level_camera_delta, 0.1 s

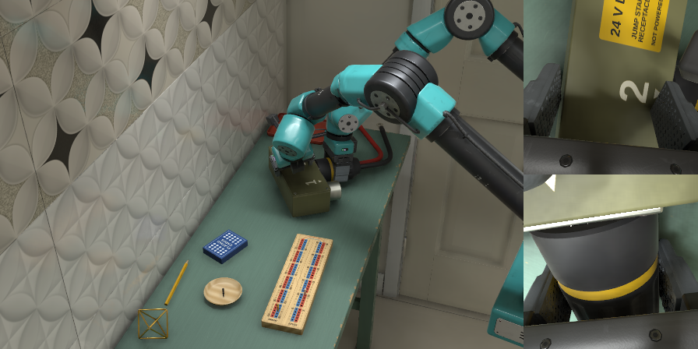R 174 1072 1558, -6 99 -11, -25 9 96, 70. L 55 1018 1518, 1 80 60, 95 -20 25, 80. Camera 1106, -1 57 82, 100 2 0

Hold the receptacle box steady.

R488499497480501497490 L508513503499501500499
